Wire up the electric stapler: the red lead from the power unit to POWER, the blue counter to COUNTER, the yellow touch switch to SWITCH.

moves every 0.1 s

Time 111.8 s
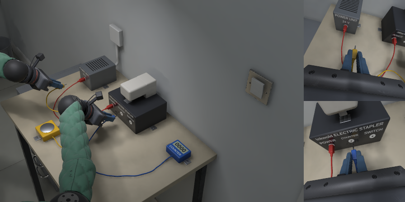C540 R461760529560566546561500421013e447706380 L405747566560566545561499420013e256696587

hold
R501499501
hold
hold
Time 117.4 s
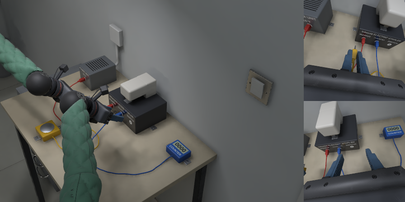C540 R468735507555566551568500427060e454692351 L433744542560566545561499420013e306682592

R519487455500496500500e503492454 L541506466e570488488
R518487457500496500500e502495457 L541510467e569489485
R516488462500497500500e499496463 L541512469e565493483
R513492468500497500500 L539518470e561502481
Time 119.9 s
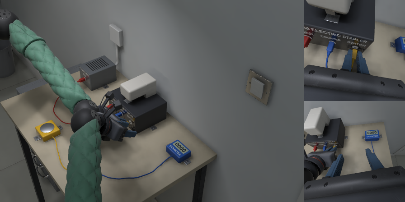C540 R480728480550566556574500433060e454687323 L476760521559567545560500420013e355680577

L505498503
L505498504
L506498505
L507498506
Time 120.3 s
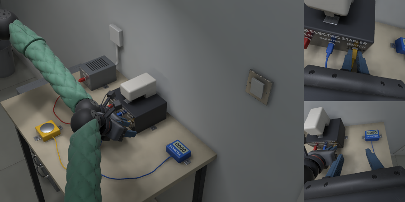C540 R480728480550566556574500433060e454687323 L477760522559567545560500420013e355681577

L506498505
L507498505e506500497
L508498506501500498500e506500497
L500499499500500500500e503504499
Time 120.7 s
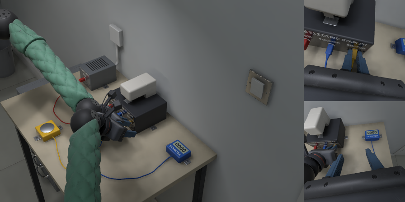C540 R480728480550566556574500433060e454687324 L477760522558568544560500420013e356680577

L499498500501500499500e503504499
hold
L500498500
hold
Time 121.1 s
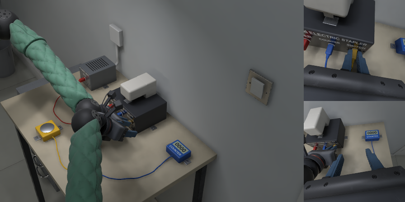C540 R480728480550566556574500433060e454687323 L477760522559567545560501420013e355680577

hold
L499498499501500498500
L498498499
hold
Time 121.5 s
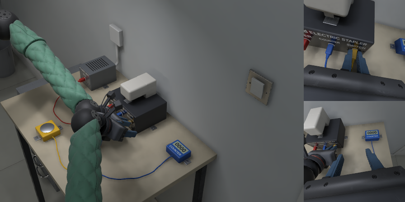C540 R480728480550566556574500433060e454687323 L477760522560566545560500420013e355681577

L498497498
hold
hold
L499498499
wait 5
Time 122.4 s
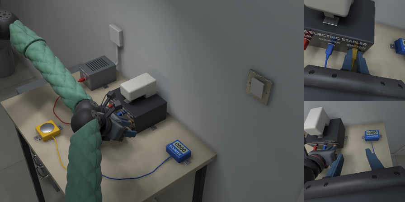C540 R480728480550566556574500433060e454687323 L477760522560566545560500420013e355681577

hold
hold
L499498499500500500517
hold
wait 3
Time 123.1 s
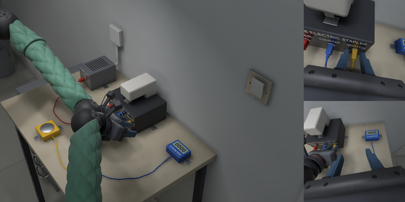C540 R480728480550566556574500433060e454687323 L477760522560566545560500420030e355681577

hold
L499497498
L496490496
L492482494
L487472492
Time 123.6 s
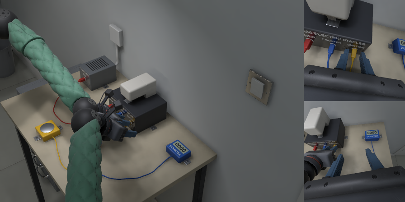C540 R480728480550566556574500433060e454687323 L475756521560566545560500420030e354680578

L483465490e494487502
L476460490500501501500e488483504
L469458492500502501530
L461461496500503500500
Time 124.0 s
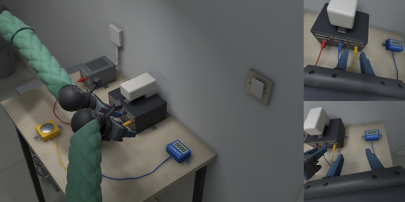C540 R480728480550566556574500433060e454687323 L465740518561566544558500419038e347674581

L457466499500503500500
L458471501500503500500e463495513
L463477502e470497509
L472482501500501500500e478499506
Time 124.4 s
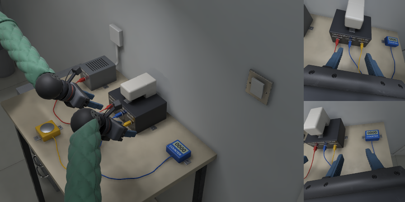C540 R480728480551566556574500433060e454687323 L449729519562566541555500417060e331672586

L479487500500501500500e484500504
L489493500e492500502
Le500501500
hold
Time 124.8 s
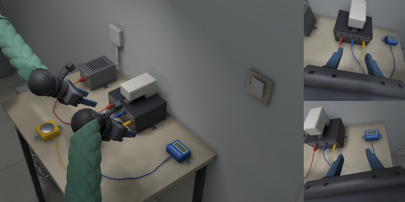C540 R480728480550566556574500433060e454687323 L445727519563566541554500416060e325671588

hold
hold
hold
hold
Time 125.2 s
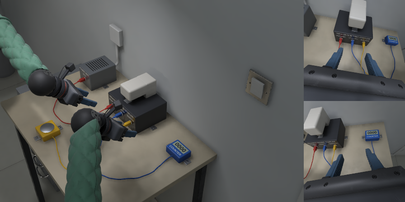C540 R480728480550566556574500433060e454687323 L445727519563566541555500416060e325671588

hold
hold
hold
hold
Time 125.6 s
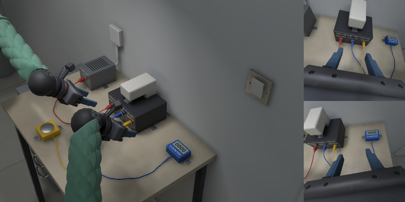C540 R480728480550566556574500433060e454687323 L445727519563566541555500416060e325671588

done
